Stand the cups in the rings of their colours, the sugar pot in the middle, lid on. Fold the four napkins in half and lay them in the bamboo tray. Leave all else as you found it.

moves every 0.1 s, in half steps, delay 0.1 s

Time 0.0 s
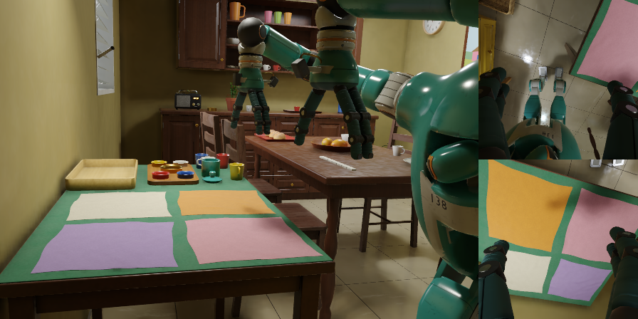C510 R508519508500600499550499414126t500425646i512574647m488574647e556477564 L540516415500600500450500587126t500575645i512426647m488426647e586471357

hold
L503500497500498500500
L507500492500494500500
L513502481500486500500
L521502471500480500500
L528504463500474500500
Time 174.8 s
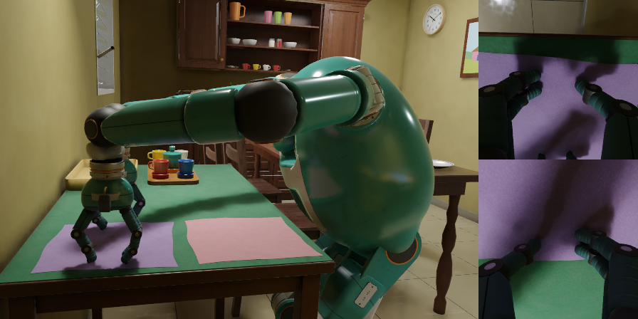C510 R434574470500600499402500479043t500469645i512529647m488530647e475509531 L444573425500600500402500480043t500531646i512470646m488470647e512504395

Rt500504500i500495500m500495500 Lt500495500
Rt500504500i500495500m500495500 Lt500495500i500505500m500505500
Rt500504500i500495500m500495500 Lt500495500i500505500m500505500
Rt500504500i500495500m500495500 Lt500495500m500505500
Rt500504500i500495500m500494500 Lt500494500i500505500m500505500
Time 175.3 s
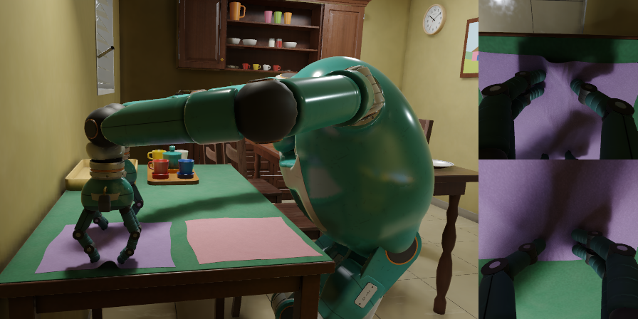C510 R433574469499600499402499479032t500476645i512524647m488525647e475509531 L444573425500600500402500480031t500524646i512477646m488474647e512504395

Rt500504500i500495500 Lt500494500i500505500m500505500
Rt500504500i500495500m500494500 Lt500494500i500505500m500505500
R504504501t500504501i500495500m500494500 Lt500494500i500505500m500505500
R504506501t500504501i500495500m500494500 Lt500494500i500505500m500505500
R502506501t500505500i500494500m500494500 Lt500494499i500505500m500505500
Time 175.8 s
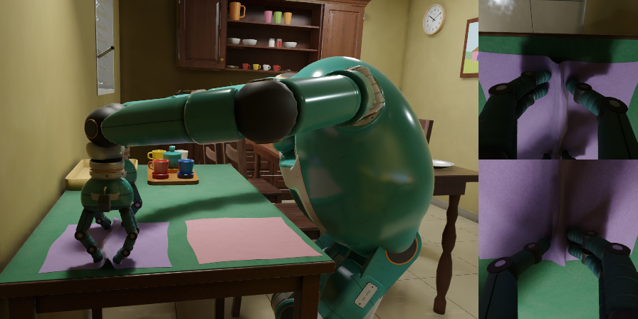C510 R433574469500600499402500479021t500481646i512519647m488520647e475509532 L444573425499600500402499480019t500518646i512484647m488479647e512504395

Rt500506500i500494500m500494500 L503506499t500493499i500505500m500505500
Rt500506500i500494500m500494500 Lt500494500i500505500m500506500
Rt500506500i500494500m500494500 Lt500495500i500505500
Rt500506500i500494500m500493500 Lt500495500i500505500m500506500
Rt500506499i500494499m500493499 Lt500494500i500505500m500506500
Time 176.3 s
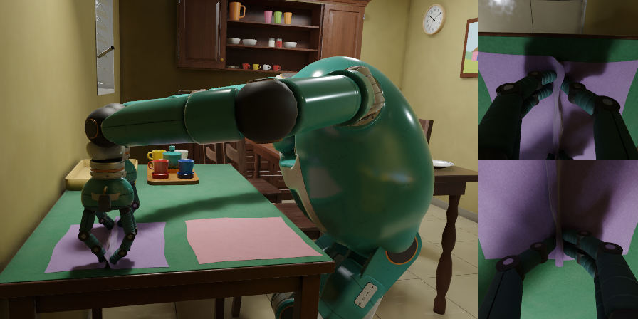C510 R433574469500600499402500479006t500489646i512512647m488514647e475509531 L444573425500600500402500480005t500510646i512491647m488486647e512504395

Rt500506499i500494499m500496499 Lt500494500i500506500m500506500
Rt500506499i500494499m500498499 L502508501t500499499i500506499m500506499
R502506501t500502499i500494499 Li500503499m500506500
Rt500501499i500493499 Lm500506500
Rt500507497i500495498m500494498 L500506500m500506499
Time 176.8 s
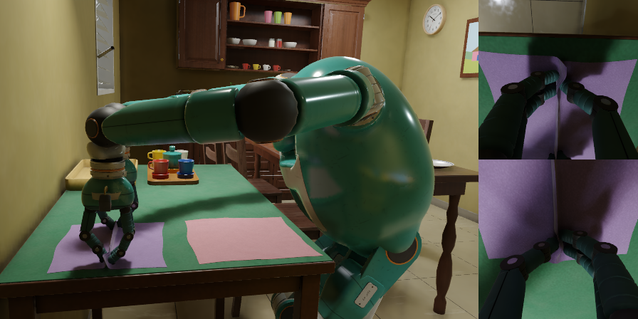C510 R433574469500600500402500479002t500492646i512508647m488514648e475509531 L444573426500600500402500480000t500510646i512493647m488492647e512504395

Rt500517492i500489495m500487495 Lt500493498i500505498m500505498
Rt500525486i500483490m500480491 Lt500484492i500512494m500511494
Rt500526485i500481490m500479491 Lt500476487i500519491m500517491
R499506502t500523486 Lt500475485i500521489m500519489
Lm500519490
hold
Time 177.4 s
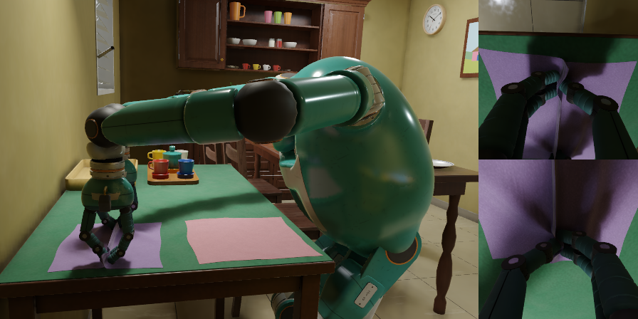C510 R434574469500600499402500479000t500496645i512507646m488509646e475509531 L444573426500600500402500480000t500508646i512494647m488494647e512504395

L501506496
L501508496
R499508502
hold
hold
Li500520490
R499506502
hold
hold
L501506498
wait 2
L501504496
R499502502 L501502498
R499498502 L501498498
R499492502 L501492498
R499486502 L499486497
R499482502 L501484498
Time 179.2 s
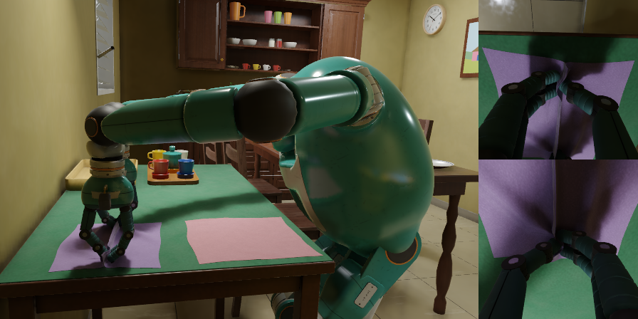C510 R434573469500600500402500479000t500496645i512507646m488509646e475508531 L444572426500600500402500480000t500508646i512494647m488494647e512503395

R500480500502500501500 L501480498
R500476500 L500476500
R500470500 L500470500
R500464500 L500466500
R500460500 L501462498
